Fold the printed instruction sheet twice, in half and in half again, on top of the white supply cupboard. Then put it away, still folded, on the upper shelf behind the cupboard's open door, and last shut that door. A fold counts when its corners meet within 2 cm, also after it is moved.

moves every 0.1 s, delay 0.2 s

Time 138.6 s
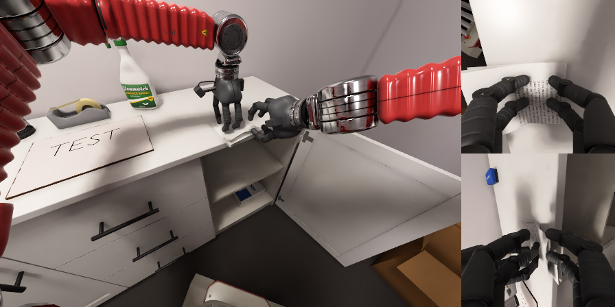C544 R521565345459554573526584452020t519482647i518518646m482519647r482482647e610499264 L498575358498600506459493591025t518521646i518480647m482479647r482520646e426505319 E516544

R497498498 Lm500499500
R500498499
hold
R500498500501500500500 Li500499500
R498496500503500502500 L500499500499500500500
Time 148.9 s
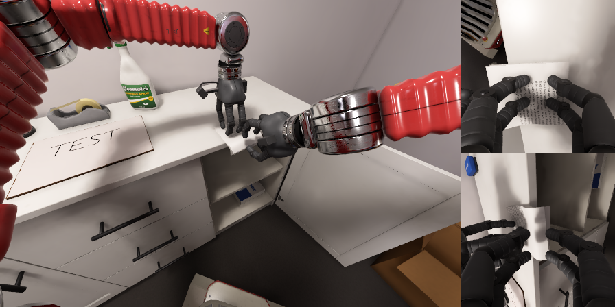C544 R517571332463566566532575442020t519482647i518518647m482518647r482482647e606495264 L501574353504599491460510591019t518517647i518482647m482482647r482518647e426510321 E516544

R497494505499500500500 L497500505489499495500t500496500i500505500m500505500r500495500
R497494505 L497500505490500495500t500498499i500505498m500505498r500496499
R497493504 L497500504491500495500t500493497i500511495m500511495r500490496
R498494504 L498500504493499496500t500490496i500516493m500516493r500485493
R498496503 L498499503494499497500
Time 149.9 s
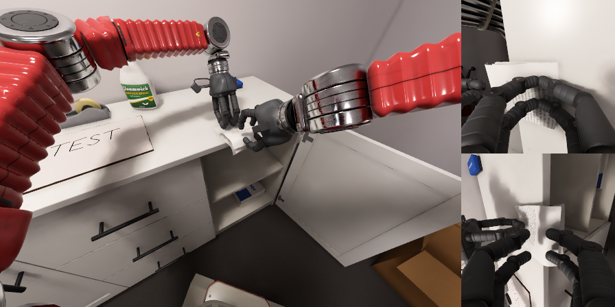C544 R515567336464566565532575442020t519482647i518518647m482518647r482482647e602491264 L500574356517591463462541583000t518506645i518494644m482495644r482506644e427519325 E516544

Lt500499500i500502500m500502500r500497500
Lt500499500i500501500m500501500r500499500
Li500501500m500501500
Li500501500
R498496503 Lt500500501i500499500m500500501r500499500
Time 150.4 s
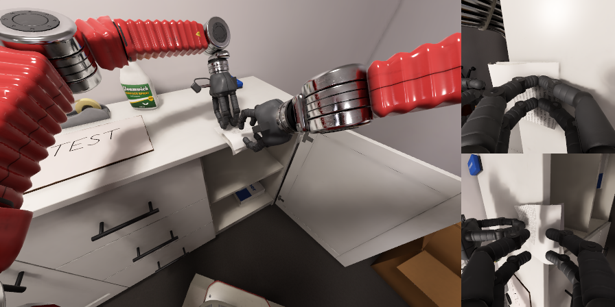C544 R515567336464566565532575442020t519482647i518518647m482518647r482482647e602492264 L500574356517591463462541583000t518507646i518493645m482494646r482507646e428519325 E516544

R495493508 L500500499r500501500
R493494511
R493498512 Li500501500m500501499r500500501
R494503509
R497507505
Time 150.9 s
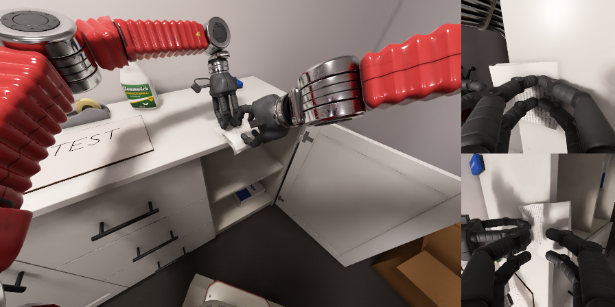C544 R513566340464567565532575442020t519482647i518518647m482518647r482482647e598491266 L500575356517591463462541583000t518506646i518492646m482493647r482508646e428519325 E516544

R499510501500500500500
R500512498499500499500e498504505
R500512498 Li500501500
R500512499499500499500
R501511500 Lm500501500
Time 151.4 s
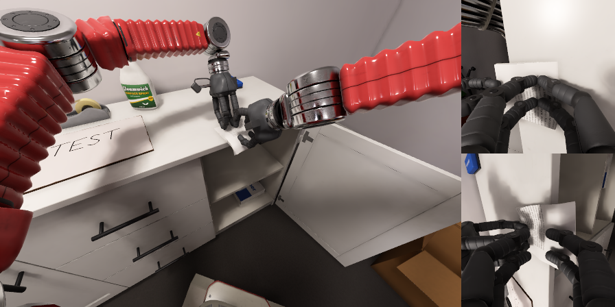C544 R512571342464567565533574441020t519482647i518518647m482518647r482482647e597493269 L500575356517591463462541583000t518506646i518492646m482493646r482507647e428519325 E516544

R499510501499500500500
R499508502499500500500
R499506502499500499500
R499504501
hold
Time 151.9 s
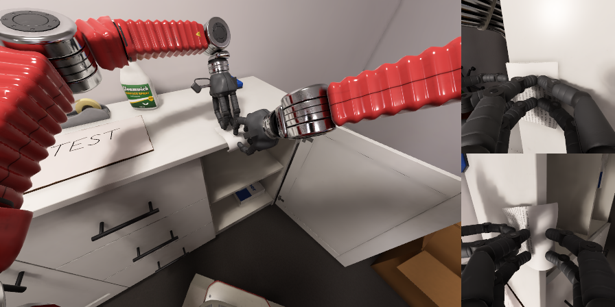C544 R512577343465569563533573440020t519482647i518518646m482518646r482482647e596497273 L500575356517591463462541583000t518506646i518492646m482493646r482507646e428519325 E516544

Rr500501500
hold
hold
R500498498t500502500i500498500m500498500r500502500 L501500497
R500497498t500503499i500496499m500496499r500504499 L502500495
R500497498t500507498i500490497m500489497r500510497 L502500494
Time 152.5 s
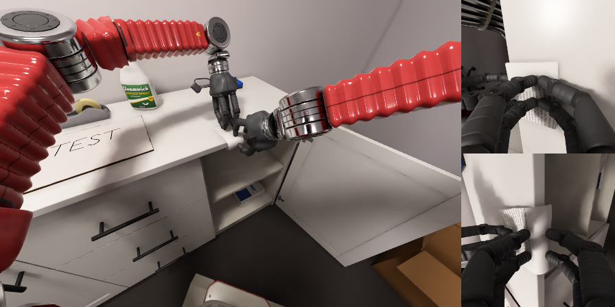C544 R511578343465569563534572439020t519482646i518518646m482518646r482482647e596497273 L500575356517591463462541583000t518506646i518492646m482493646r482507647e428519325 E516544

R501497498t500511496i500484494m500483494r500516494 L502500495
R501497498i500486494m500484493r500515494 L502500495
R501497498i500491497m500488496r500511496 L502500495
R500498499t500503499i500496499m500493498r500506498
Rt500501500i500499500m500496499r500503499
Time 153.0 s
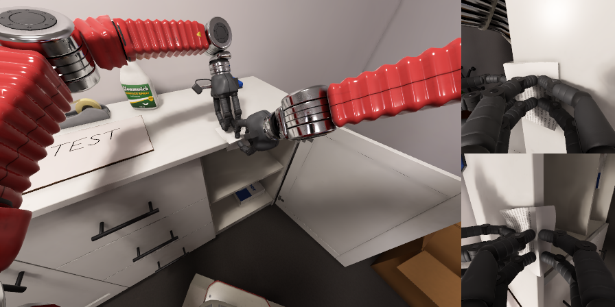C544 R512577342465569563534572439002t519490644i518508644m482511645r482490644e597496272 L501574354517591463462541583000t518507646i518492646m482493646r482507647e427519324 E516544

Rt500500501i500501501m500498500r500502500
Rt500499501i500502501m500499500r500500501
Ri500502501
Rm500499500r500499501
Ri500502501m500499500
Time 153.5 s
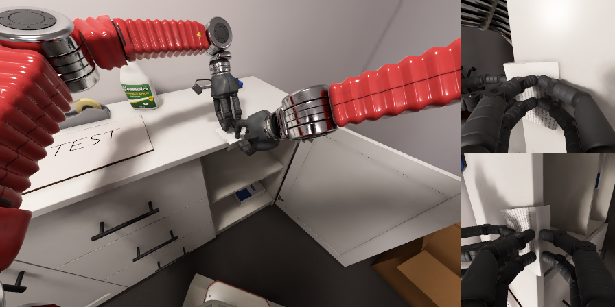C544 R512577342465569563534572439006t519489645i518511645m482512646r482489646e597496272 L501574354517591463462541583000t518507646i518492646m482493646r482507647e427519324 E516544

Rt500499501m500500501
Rt500498501i500502501m500501501r500498501
R499499500502500501500t500496501i500504501m500503501r500496501
R500500500504500502500t500496501i500505501m500504500r500494501 L501500498
R500502500506501504500t500496500
R500503499507500504500t500498500r500495500
R500501499507500504500
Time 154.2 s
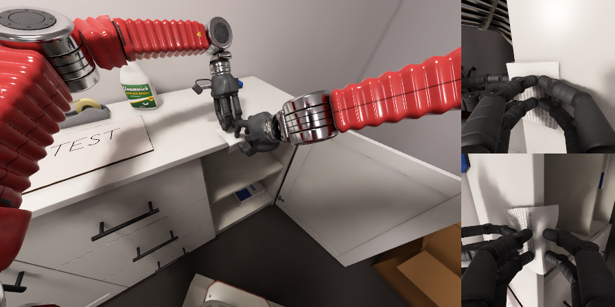C544 R512578342463565567531576443015t519484647i518516647m482517647r482485646e600501273 L501574354517591463462541583000t518507646i518492646m482493646r482507647e427519324 E516544

Ri500501500
R500499499502500501500
Rr500499501
Rr500500501
Rr500501500
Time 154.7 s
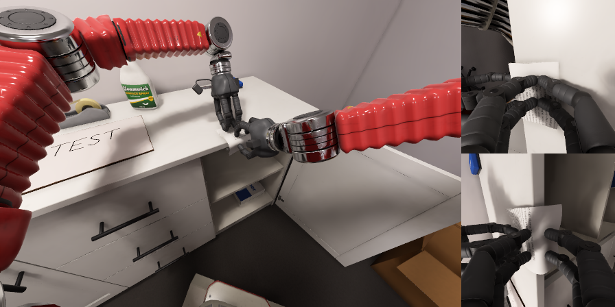C544 R512578342461559571528581449017t519483647i518517647m482517647r482482646e604507274 L501574354517591463462541583000t518506646i518492646m482493646r482507647e427519324 E516544

Rr500502500
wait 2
R500495498498500499500
R501490497497500498500 L499500500
R501485496496500498500 L498500501
R502484496496500498500 L498500503
R501482498496500497500 L497500504
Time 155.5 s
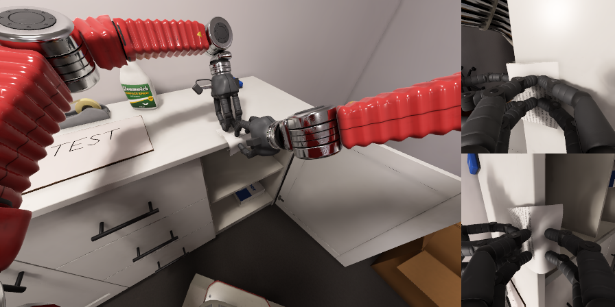C544 R512577341462561569530579447018t519483647i518517647m482517647r482483647e603504273 L501574354517591463462541583000t518506646i518492646m482493646r482507647e427519324 E516544

R501481498496500497500 L497500504
R500480497 L497500503
R501482497 L498500503
R501489498
hold
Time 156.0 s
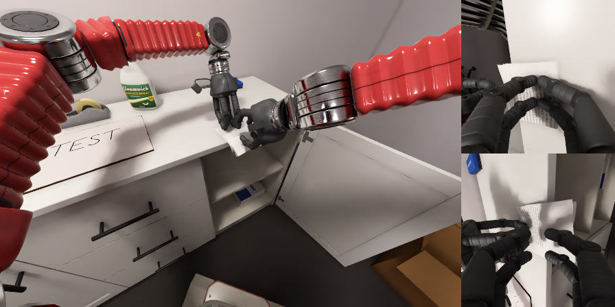C544 R513568340464567565533574442018t519483647i518517647m482517647r482483647e598491266 L500575356517591463462541583000t518506646i518492646m482493646r482507647e427519325 E516544

hold
hold
hold
hold
hold
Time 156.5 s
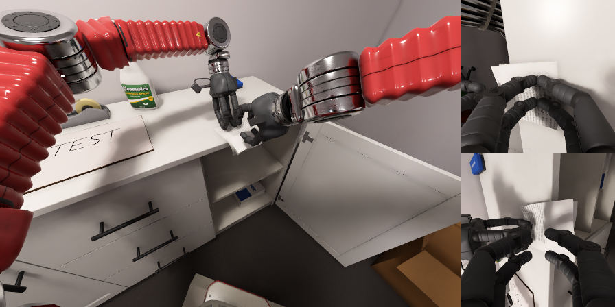C544 R513565339464567565533574442018t519483647i518517647m482517647r482483647e598489264 L500575356517591463462541583000t518506646i518492646m482493646r482507647e428519325 E516544

hold
R498501503 L498499502500501500500
R496504506e494502506 L496499504500502500500
R496506507 L496500506500502500500
R496506506 L496500506500502500500
R497505504 L496500506500503500500
R498504502 L496500507
R499503500 L496499505500502500500
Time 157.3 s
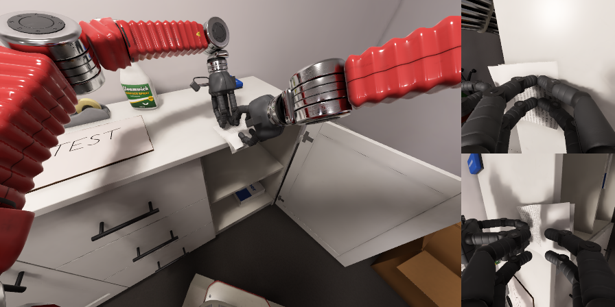C544 R512568342464567565533574442018t519483647i518517647m482517647r482483647e596490267 L498575359516591462465541584000t518506646i518492646m482493646r482507647e429520325 E516544

R500502499 L497499503
R500504498
R501507498
R501509498 L500500500
R500510498499500500500
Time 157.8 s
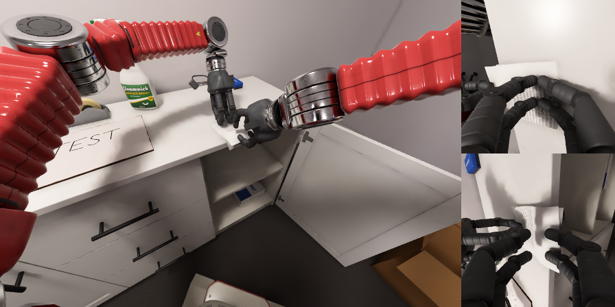C544 R511571343464567565533574442018t519483647i518517647m482517647r482483647e596493270 L497574361515591462467541585000t518506646i518492646m482493646r482507647e430521326 E516544

R499510500
R499509502
R499508502
R499505501
R499502500
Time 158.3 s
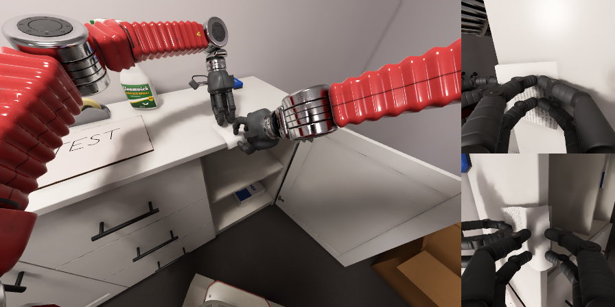C544 R511577343464568565533574441018t519483647i518517647m482517647r482483647e597498273 L497575362515591462467541585000t518505646i518492646m482493646r482507647e431521326 E516544

hold
hold
R501500497506500503500t500502500i500498500m500498500r500502500 L502499494
R503500494513500507500t500505500i500495500m500495500r500506500 L505499490
R505499493515500508500t500505500m500495500 L506500489
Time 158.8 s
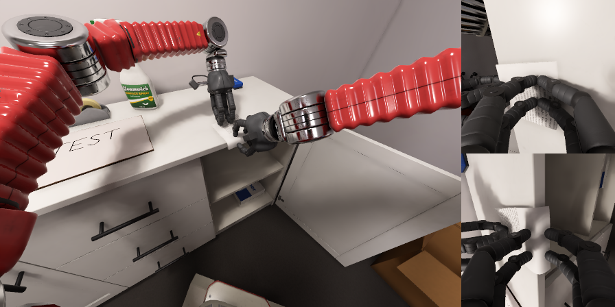C544 R511578343464567565533574441017t519483647i518517647m482517647r482483647e597498273 L497575362515591462467541585000t518506646i518492646m482493646r482507647e431521326 E516544

R503497494514500508500t500505500i500495500m500495500r500505500 L505500490
R501497495512500507500t500503499i500496498m500495498r500505498 L503499492
R502498496509500505500t500507497i500489496m500487495r500511495 L504500493
R501499498505500503500t500501500i500498500m500496499r500502499 L503500495
R499499500502500501500t500503499i500495498m500495498r500506498
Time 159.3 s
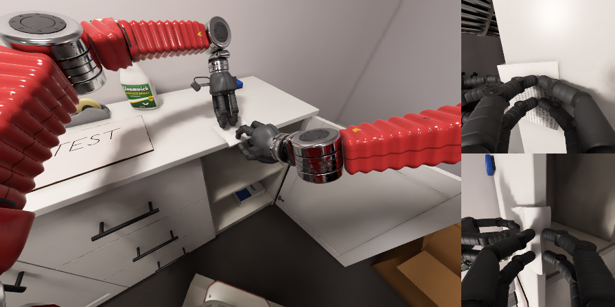C544 R513578340457544579521590462005t519490646i518511646m482513647r482489647e612521274 L499574357515591462467541585000t519507646i518492646m482493646r482507647e429520325 E516544

Rt500507497i500490496m500491496r500512495 Lt500499500
R499499500t500510495i500485493m500485493r500517492 L500500498500500500500
Rr500516493
hold
hold
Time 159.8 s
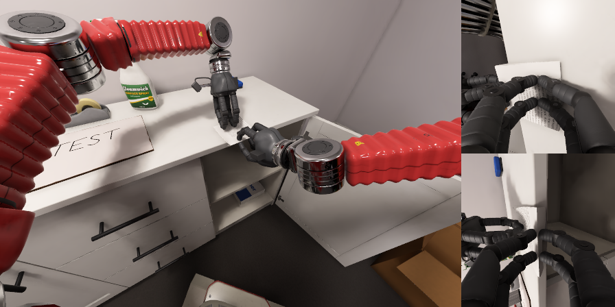C544 R513578340456541580520591464000t519491646i518508645m482509645r482491646e613522274 L500574356514591462467541585000t519506646i518492646m482493646r482507647e429520325 E516544

R500499499501500500500 L501500498
R500499498502500501500 L501500497
R501499498502500501500 L501500496
R501499498502500501500 L501500496
L501500497
R500499499
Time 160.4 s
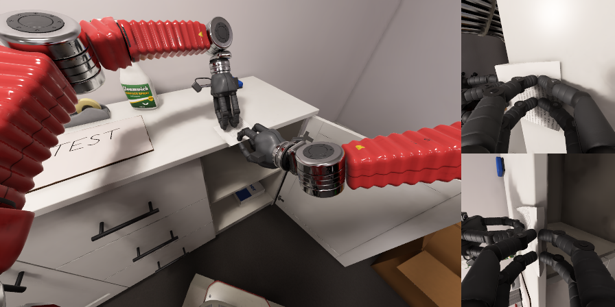C544 R513577339455538581519592467000t519492646i518508645m482509645r482491646e614524274 L500574356514591462467540585000t519506646i518492646m482493646r482507647e429519325 E516544

hold
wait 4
Rt500508496i500489495m500488495r500513493
R500499501501500501500t500503498i500496498m500495498r500506497 L501500498
R500500502502500501500t500497500i500503501m500502501r500498500 L501500497500501500500
R500501504503500501500t500495501i500506502m500505502r500495501
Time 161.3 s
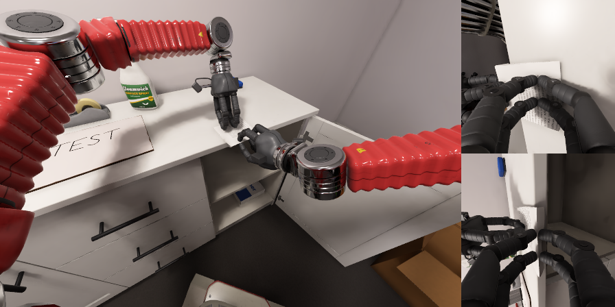C544 R514578339455537581518593468001t519491645i518508645m482509645r482491646e614526274 L500575356514591462467541585000t519506646i518492646m482493646r482507647e429519325 E516544

R501500505503500501500t500495501i500507502m500505502r500494501 L501500497500502500500
R504499505502500501500m500504501r500495501 L501500497
R505499503501501501500i500502500r500496501 L501499497
R503499502
R501499501i500499500m500499500
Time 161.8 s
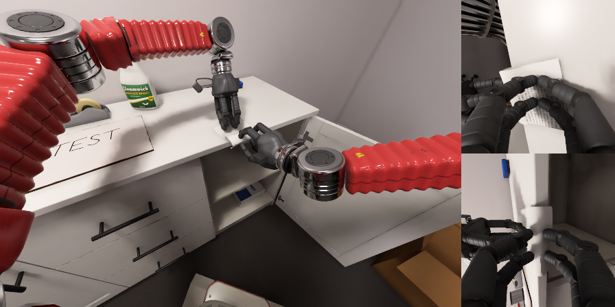C544 R515578341455533583516594471013t519486646i518515647m482516647r482485646e616529273 L500575355513592462469540586000t519506646i518492646m482493646r482507647e429519325 E516544

hold
Rm500498500
R500499500
Rt500498500i500503500m500500499r500498500
R501498497498500499500t500496500i500504500m500503499r500496500
R501498493495500497500t500497500
R502497489492500496500r500498500 Li500502500
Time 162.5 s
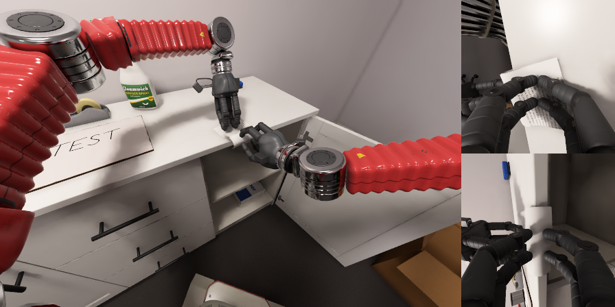C544 R516578341455533583516594471014t519485646i518515647m482515647r482483647e616530273 L501574355513591462469540586000t519506646i518492646m482493646r482507647e429519325 E516544

R503495486490500495500r500501500
R504493484489500494500
R503490484488500493500
R502485488488500493500e483448486 Lr500499499
R501481492488499493500
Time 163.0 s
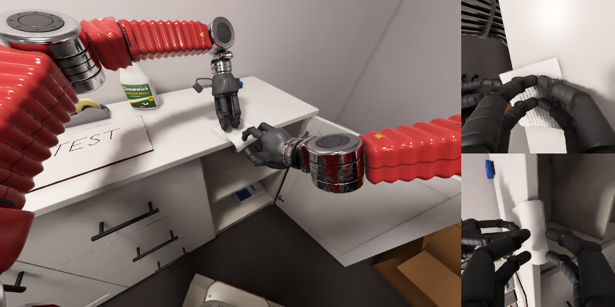C544 R518576334459553575525585454019t519482646i518518647m482518646r482482647e613511269 L501575355513591462469540586000t519506646i518492647m482493646r482507647e429519325 E516544

R498479498490500494500
R495482502493500496500
R496489503496500498500
hold
hold
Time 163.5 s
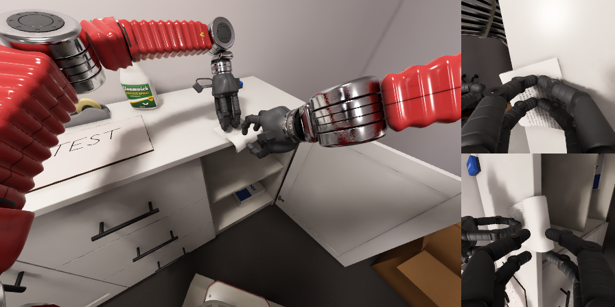C544 R517568333464567565532574442019t519482646i518518647m482518646r482482647e603489262 L501574355513591462469540586000t519506646i518492647m482493646r482507646e429519325 E516544

hold
hold
R498496503 L500500499500503500500
R495493508 L500500499500505500500
R492493513 L500500499500507500500
R491494515 L500500498500509499500e508499502
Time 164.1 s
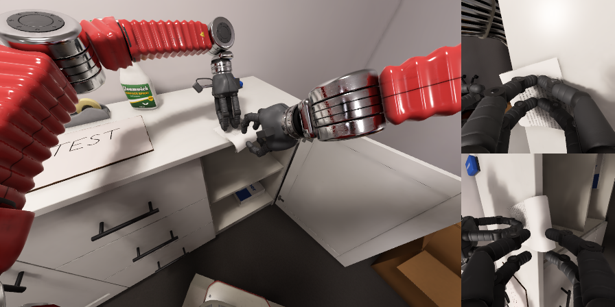C544 R516568333464567565532574441019t519482646i518518647m482518646r482482647e602489262 L500575355513591462470540587000t519506646i518492647m482493646r482507646e429519325 E516544

R492497514 L501500498500509500500
R493499511 L501500498500509500500
R496503507 L500500499500507500500
R497505504 L499500499500505500500
R499503502 L500500499
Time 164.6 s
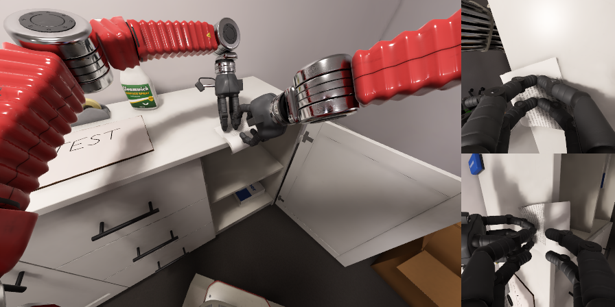C544 R512566341464567565532574441019t519482646i518518647m482518646r482482647e595489266 L501575354506591460485541590000t519505646i518492647m482493646r482507646e434519325 E516544

hold
hold
hold
R500503500
R500508500
R500511499499500499500
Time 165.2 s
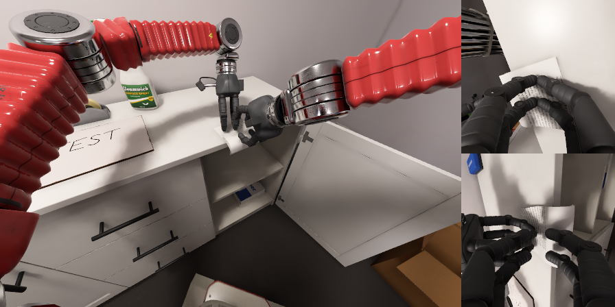C544 R512568342464567565532574441019t519482646i518518647m482518646r482482647e595490267 L501575354505591459488541590000t519505646i518492647m482493646r482507646e434520326 E516544

R500512499
R499512499499500499500
R500511500
R499509500499500500500
R499507500499500500500
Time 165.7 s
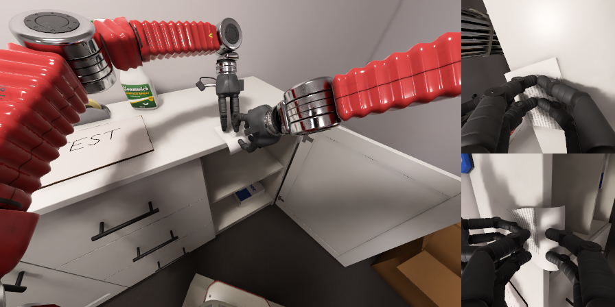C544 R512575342465568564533573440019t519482646i518518647m482518646r482482647e595494271 L501575354505591459488541590000t519505646i518492647m482493646r482507646e434520326 E516544

R499504500
R500502500
R500500500
hold
hold
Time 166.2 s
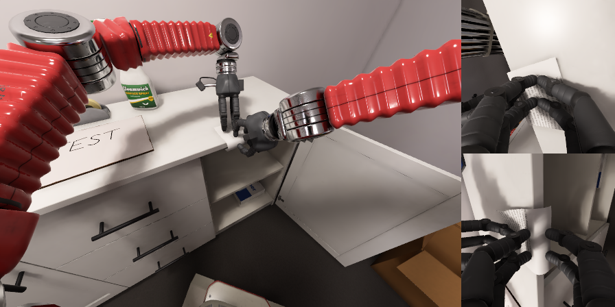C544 R512579343465569563533572439019t519482646i518518647m482518646r482482647e595496272 L501575354505591459488541590000t519505646i518492647m482493646r482507646e434520326 E516544

R500498499501500500500t500498500i500502500m500502500r500498500
R500499499502500501500t500494500i500506500m500505500r500495500
R500501499504500502500t500494500i500506500m500506500r500494500
R500502500505500503500i500505500
R499503500507500504500
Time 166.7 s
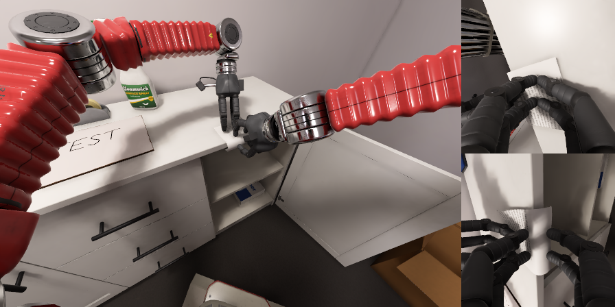C544 R512579343464567565532575442028t519477646i518522647m482522646r482478647e597499273 L501575354505591459488541590000t519505646i518492647m482493646r482507646e434520326 E516544

R499503501508500504500
R499503501509500505500
R499502500509500505500
R500501500506500503500
hold
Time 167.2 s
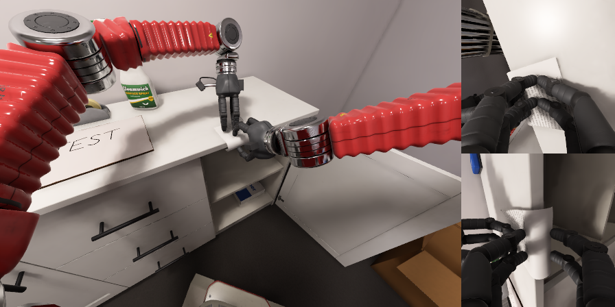C544 R511581343459553574526585453032t519476646i518525647m482525646r482476647e605513276 L501575354505591459488541590000t519505646i518492647m482493646r482507646e434520326 E516544

hold
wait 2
R501498497 L501500497
R502498495 L502500495
R504498492 L504500491
R506499489 L506500488
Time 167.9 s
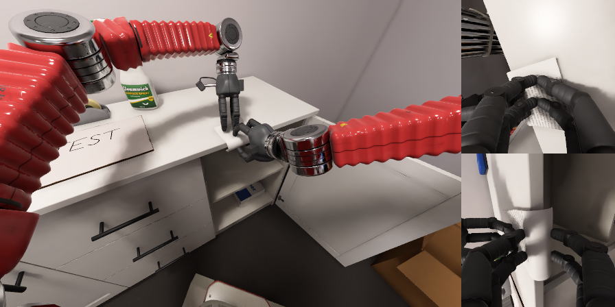C544 R511581343459552575525586455032t519476646i518525647m482525646r482476647e606515276 L501575354505591459488541590000t519505646i518492647m482493646r482507646e434519325 E516544

R507499487 L507500487
R507498487 L507500486
R506498488 L506500487
R504499489 L506500489
R503499494 L504500492
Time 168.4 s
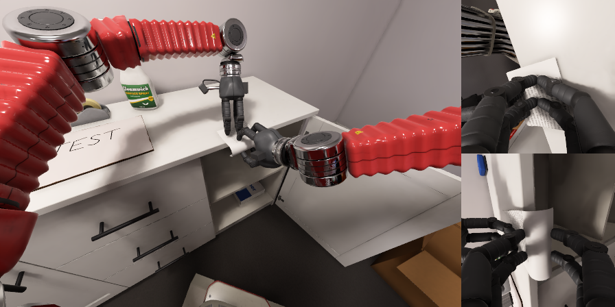C544 R515580337459551575525586455032t519476646i518525647m482525646r482476647e611515273 L504575348505591460488541591000t519505646i518492647m482493646r482507646e433518325 E516544

hold
hold
hold
R499497500t500503500i500496500m500497500r500504500
R499496501t500505500i500495500m500496500r500506500
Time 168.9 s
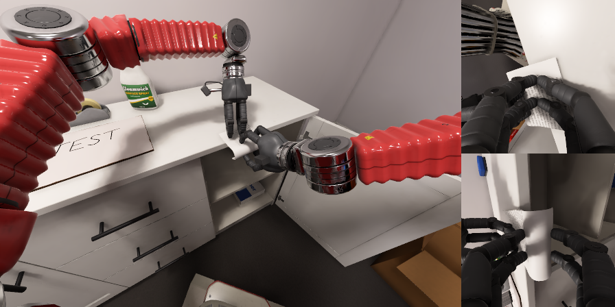C544 R516581335459552575525586455032t519476646i518525647m482525646r482476647e612515272 L505575345505591460488541591000t519505646i518492647m482493646r482507646e433518325 E516544

R498496502i500495500
R498496502499500500500t500504500i500495500m500496500r500504500
R498496502m500495500
R499496502499500499500i500496499m500497500r500504499
Rt500507498i500489496m500491497r500511496 L500500499
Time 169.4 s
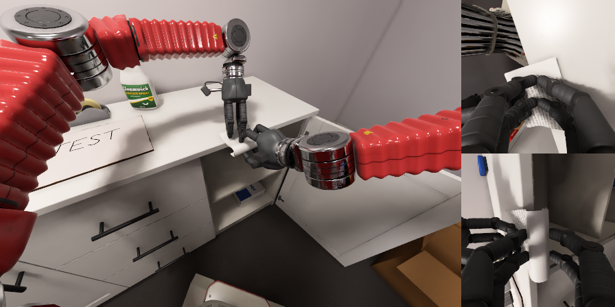C544 R515579336459552575525585454022t519481647i518519647m482521647r482481647e611513272 L505575345505591460488541591000t519505646i518492647m482493646r482507646e433518325 E516544

Rt500511496i500483494m500485495r500517494
Rt500511496m500486495r500516494
Rt500508497i500489496m500490497r500513495
Rt500506498i500493497m500495498r500509497
Rt500504499i500496498m500497499r500506498
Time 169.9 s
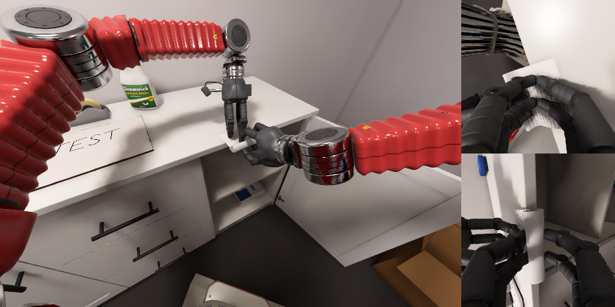C544 R515579337459553574526585454012t519484646i518513646m482514645r482486646e610512272 L505575345505591459488541590000t518505646i518491647m482492647r482506646e433518325 E516544

R500500498501500501500t500502500i500498499m500499500r500504499
R500500499505500503500t500501500i500499500m500501500r500502500
R500501500510500505500i500499500m500501500
R499501501513500507500
R498501501515500509500i500499500r500501500
R499502501516500509500m500501500
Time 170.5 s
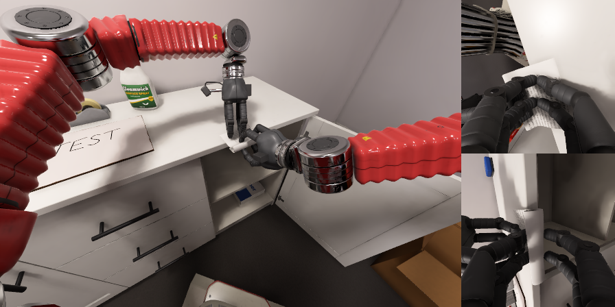C544 R515579337457543579521590463014t519485646i518515646m482517646r482486646e615524273 L505575345505591459488541590000t518505646i518491647m482492647r482506646e433518325 E516544

R499502501517500509500i500501500
R499502502516500509500t500500501
R499501502514500508500e502536498
R499500500509500505500
R499499499t500498500i500502501m500500501r500496501
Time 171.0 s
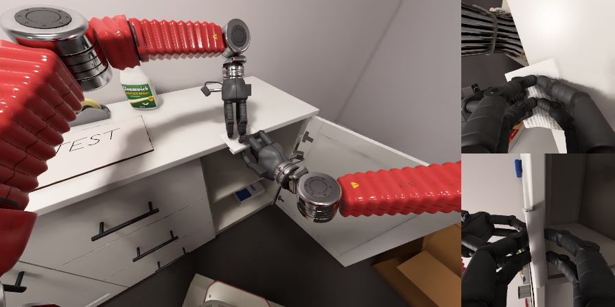C544 R514580338452511587505599490014t519485646i518515646m482518646r482487646e619548272 L505575345505591459488541590000t518505646i518491647m482492647r482507646e433518325 E516544

hold
Ri500502500r500496500
hold
hold
hold
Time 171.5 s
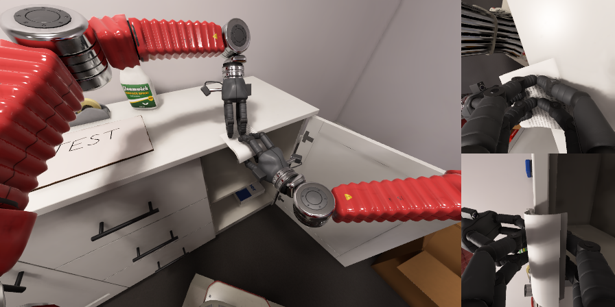C544 R514580338452505587502600495018t519483647i518517647m482518647r482483647e619550272 L505575345505591459488541590000t518505646i518491647m482492647r482507646e433518325 E516544

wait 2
Rt500504500i500497500m500496500r500503500
R500497499t500505500i500496500m500495500r500504500
R500496499t500505500i500496500m500495500r500504500
R499496500t500505500i500496500m500495500r500505500
R499497500t500505500i500496500m500495500r500504500
Rt500505500i500496500m500495500r500505500
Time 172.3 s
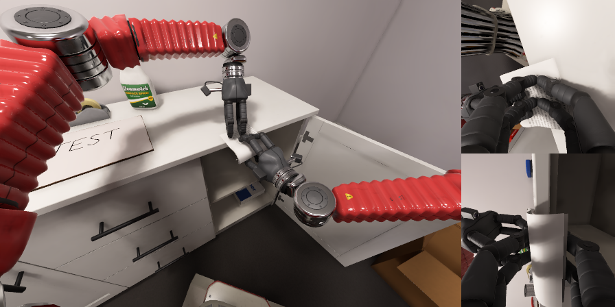C544 R514579338452505587502600495010t519488647i518514646m482513647r482486646e619549272 L505575345505591459488541590000t518505646i518491647m482492647r482507646e433518325 E516544

Rt500505500i500495500m500494500r500505500
Rt500505500i500495500m500494500r500505500
Rt500506499i500495500m500494499r500505500
Rt500502499i500494500m500493499r500506500
Ri500493499m500497498r500507499
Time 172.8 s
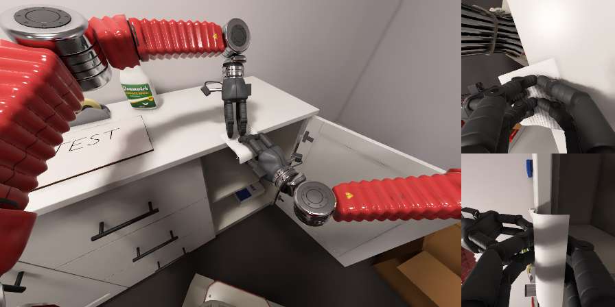C544 R514579338452505587502600495001t519493648i518509647m482508648r482492647e619549272 L505575345505591459488541590000t518505646i518491647m482492647r482507646e433518325 E516544

Ri500498499r500505499
Rt500509496i500492496m500489495r500509495
Rt500514494i500486492m500482492r500515492
Rt500516492i500480490m500478489r500519489
Rt500516493r500520490
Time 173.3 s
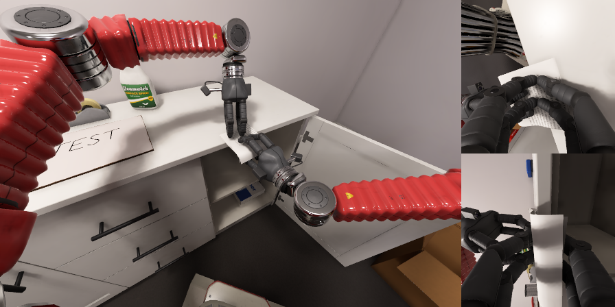C544 R514579338452505587502600495000t519492648i518508647m482508648r482492648e619549272 L505575345505591460488541590000t519505646i518491647m482492647r482507646e433518325 E516544

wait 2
L500493500500496500500
L501487502500491500500
L502483504500487499500t500503500i500500499m500499500r500502500
L502483506500484500500t500504500i500498500m500498500r500503501
L502487508500482500500i500498500
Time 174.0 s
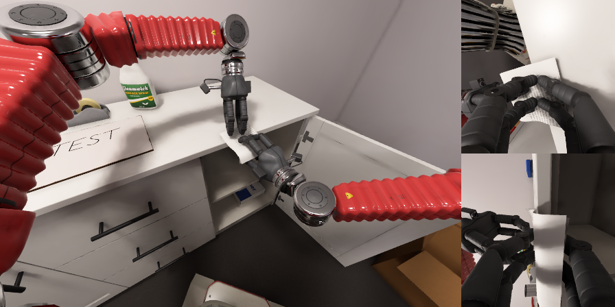C544 R514579338452505588502600495000t519493648i518509647m482508648r482492647e618549272 L506571346509591460480541589000t519506647i518492647m482492647r482507646e431516324 E516544

L502492507500483500500m500498500
L501496504500489500500
hold
hold
L500499499
